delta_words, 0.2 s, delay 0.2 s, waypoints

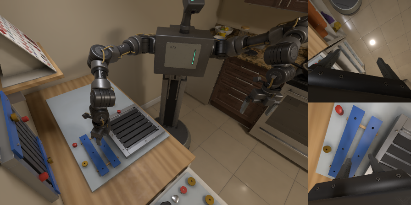R -245 686 475, -13 99 3, 18 0 98, 52. L 511 502 523, 0 100 0, 100 0 -8, 110. Base. Camera 1621, 3 66 75, 100 -4 0

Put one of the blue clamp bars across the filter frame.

R left 55 down 10 near 25 tipnear 3 cw 33 tipright 6 L right 0 B500500500
